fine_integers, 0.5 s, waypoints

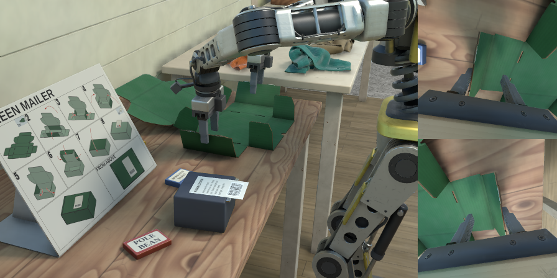R 459 -214 64, 1 13 -99, -1 -99 -13, 60. L 459 207 64, 0 -13 -99, 0 -99 13, 61. Base. Camera -26 1405 612, 35 -85 -40, -93 -38 0
45862,-21419,6403,-30124,151,-105,6021,45899,20654,6426,30116,-35,28,6059,0,0,0

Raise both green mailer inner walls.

45843,-18228,7937,-27965,113,-108,5971,45889,17406,7924,27981,-35,12,6007,2,0,0
